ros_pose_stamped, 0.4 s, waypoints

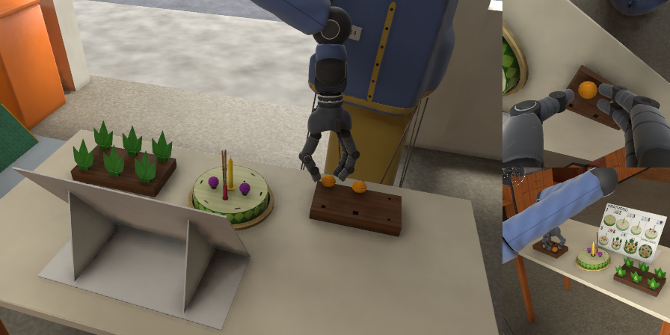R 605 91 879, 20 20 -96, -71 71 0, 42, tips 0 -33 176, 15 31 178, -15 32 178. Base. Camera 1451 359 1542, -69 -41 -60, -52 85 2
pose: {position: {x: 0.6047, y: 0.0906, z: 0.8795}, orientation: {x: -0.380, y: 0.914, z: 0.054, w: 0.131}}
gripper: {position: 0.0417}
thumb: {thumb_x: 0.0000, thumb_y: -0.0330, thumb_z: 0.1765}
index: {index_x: 0.0152, index_y: 0.0309, index_z: 0.1780}
middle: {middle_x: -0.0152, middle_y: 0.0315, middle_z: 0.1780}
base: {forward: 0.0000, left: 0.0000, turn_left: 0.000}

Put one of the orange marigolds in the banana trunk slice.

pose: {position: {x: 0.6041, y: 0.0901, z: 0.8657}, orientation: {x: -0.380, y: 0.914, z: 0.054, w: 0.132}}
gripper: {position: 0.0420}
thumb: {thumb_x: 0.0000, thumb_y: -0.0332, thumb_z: 0.1764}
index: {index_x: 0.0152, index_y: 0.0312, index_z: 0.1779}
middle: {middle_x: -0.0152, middle_y: 0.0319, middle_z: 0.1779}
base: {forward: 0.0001, left: 0.0001, turn_left: 0.000}
